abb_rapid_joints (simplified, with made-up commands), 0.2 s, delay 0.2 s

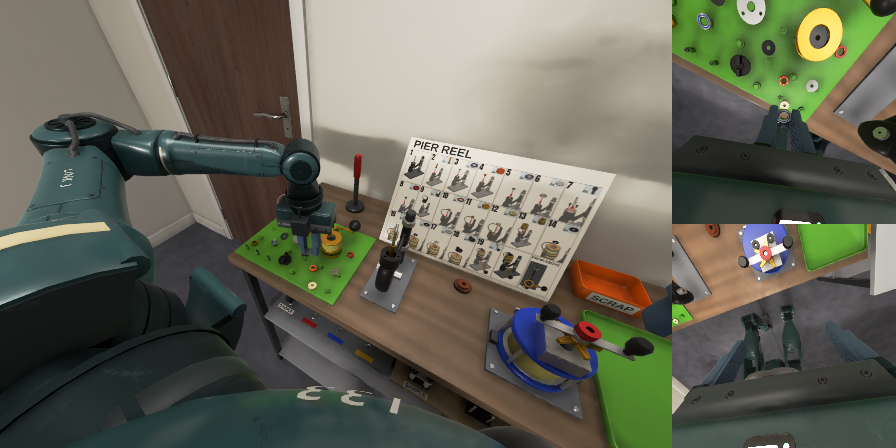R joints 130 45 -93 119 -53 98 -105, 317 -154 317, 0 0 -100, 0 -100 0, 110. L joints 111 76 -115 125 92 -84 72, 353 317 104, 0 0 -100, 40 -92 0, 18. Torso joints 333. Base. Head 37 40. Camera 97 51 483, 61 46 -64, 60 -80 0
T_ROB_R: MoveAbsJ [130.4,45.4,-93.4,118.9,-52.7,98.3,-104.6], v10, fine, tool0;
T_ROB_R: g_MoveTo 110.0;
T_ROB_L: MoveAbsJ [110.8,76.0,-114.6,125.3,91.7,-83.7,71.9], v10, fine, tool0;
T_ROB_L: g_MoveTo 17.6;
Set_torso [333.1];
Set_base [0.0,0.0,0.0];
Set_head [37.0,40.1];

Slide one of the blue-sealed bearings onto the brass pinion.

T_ROB_R: MoveAbsJ [130.4,45.4,-93.3,118.8,-52.7,98.4,-104.6], v10, fine, tool0;
T_ROB_L: MoveAbsJ [117.0,62.9,-109.3,121.4,103.1,-88.2,80.0], v300, fine, tool0;
T_ROB_L: g_MoveTo 0.1;
Set_head [36.9,40.1];
